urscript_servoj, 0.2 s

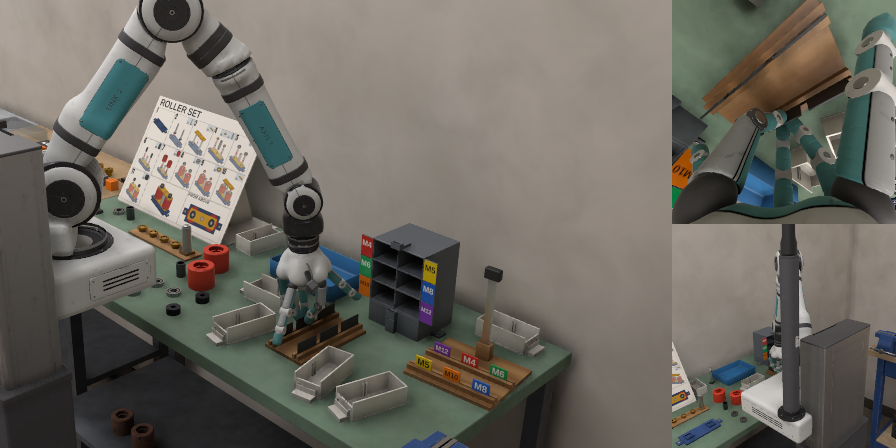R joints 35 25 127 5 25 -130, 413 -238 42, 7 0 -100, 1 100 0, 1, tips 0 -8 147, 108 -35 134, 6 6 148, -6 6 148, -109 -36 133. Torso joints 710. Base. Camera -656 -1261 852, 69 61 -38, 68 -73 4
servoj([0.6175, 0.4364, 2.2117, 0.0952, 0.4367, -2.2657])
rq_move(253)
set_thumb([0.000, -0.008, 0.147])
set_index([0.108, -0.035, 0.134])
set_middle([0.006, 0.006, 0.148])
set_ring([-0.006, 0.006, 0.148])
set_little([-0.109, -0.036, 0.133])
set_torso([0.710])
set_base([0.000, 0.000, 0.0000])

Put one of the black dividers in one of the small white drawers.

servoj([0.6179, 0.4042, 2.2155, 0.0881, 0.4645, -2.2541])
rq_move(255)
set_thumb([0.000, -0.004, 0.144])
set_index([0.104, -0.033, 0.137])
set_middle([0.002, 0.002, 0.144])
set_ring([-0.002, 0.002, 0.144])
set_little([-0.104, -0.034, 0.137])
